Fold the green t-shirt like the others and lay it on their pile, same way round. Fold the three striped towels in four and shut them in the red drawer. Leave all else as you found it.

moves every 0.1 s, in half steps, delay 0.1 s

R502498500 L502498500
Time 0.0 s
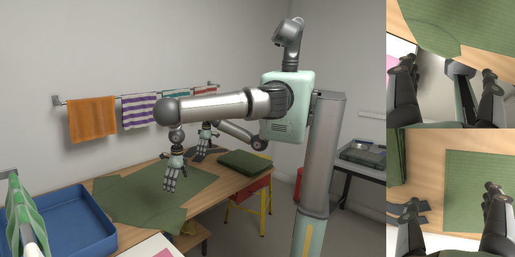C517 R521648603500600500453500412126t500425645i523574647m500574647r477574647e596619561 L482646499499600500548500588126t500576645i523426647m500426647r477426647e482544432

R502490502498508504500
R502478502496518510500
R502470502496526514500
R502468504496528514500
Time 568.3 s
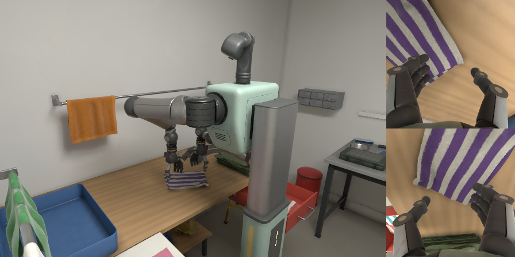C517 R511669587496600498436499577084t500448645i523550647m500550647r477550647e586637542 L471669560503600502452503412084t500551646i523449647m500449647r477450647e435556507

R486504522502474500500 L510504494502528502500
R482504524502472500500 L514504496502528500500
R480504520500470502500 L516506498502528500500
R478504516500470502500 L518506500502526500500
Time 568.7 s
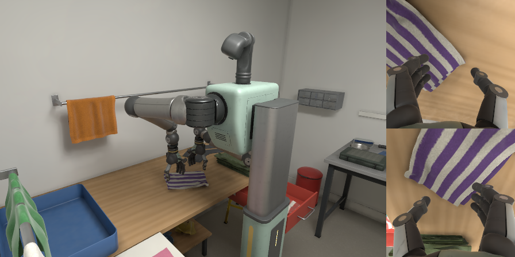C517 R508670592496600498423499564084t500448645i523550647m500550647r477550647e581637543 L473670559502600502436503424084t500551646i523449647m500449647r477450647e436556508

R476504512500468502500 L520506502500526500500
R474504512500468502500 L520506504500526502500e514498520
R476506512502468500500 L522506506502524502500e514496520
R476506510502468500500 L524506506502524500500e516498522
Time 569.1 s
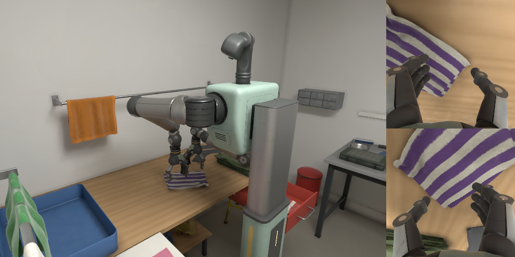C517 R502671596496600496410498544084t500448645i523550647m500550647r477550647e575635545 L477672560502600502421503438084t500551646i523449647m500449647r477450647e438556511

R476508508500468502500 L524506506502524500500
R474506508500470502500 L524506508502522500500
R476508508502472502500 L524508508502522500500
R476506506502472502500 L524508510502520502500
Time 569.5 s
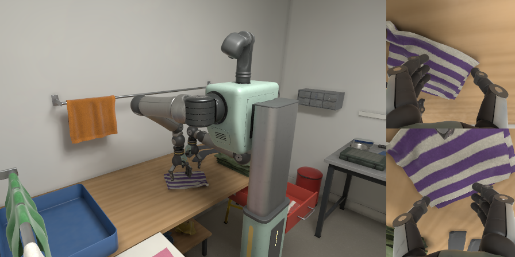C517 R497673598497600496402498521084t500448645i523550647m500550647r477550647e570633547 L482673561503600503412504453084t500551646i523449647m500449647r477450647e441556515

R478506504500472500500 L524506510502520502500
R478506504500476500500 L524506510500518500500
R480506504500478502500 L522506508500516500500
R482506502500478502500 L520506508502516500500
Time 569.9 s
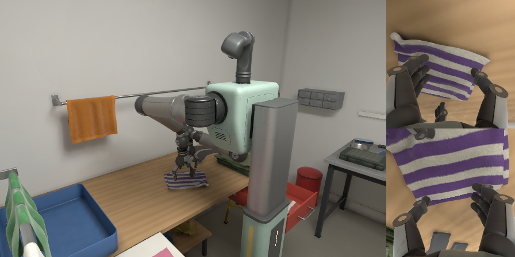C517 R491675600497600496400497500084t500448645i523550647m500550647r477550647e565632550 L487675564503600504406504467084t500551646i523449647m500449647r477450647e445557519

R482504500500480500500 L518504508502516500500
R482504500500484500500 L518504508502514502500
R486504498500486502500 L516504506500510502500
L512502502500506500500
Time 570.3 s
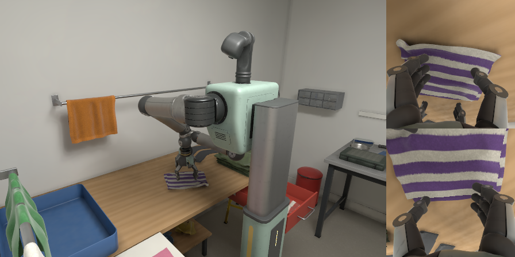C517 R487677600498600495401497485084t500448645i523550647m500550647r477550647e562630552 L491677565503600504402503479084t500551646i523449647m500449647r477450647e448558522

L504498500
R500498498502500500500
hold
R500498500500500500500
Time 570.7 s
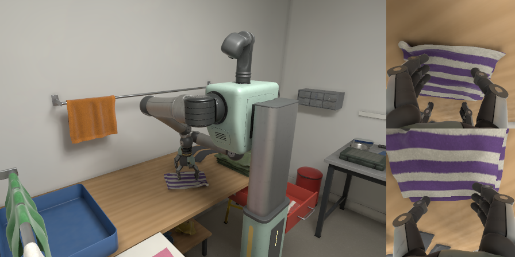C517 R486677600497600496402496481084t500448645i523550647m500550647r477550647e561630552 L492677566503600504402503482084t500551646i523449647m500449647r477450647e449558523

R502498500
L502500498
R502504498 L502506498
R502512498 L502512498
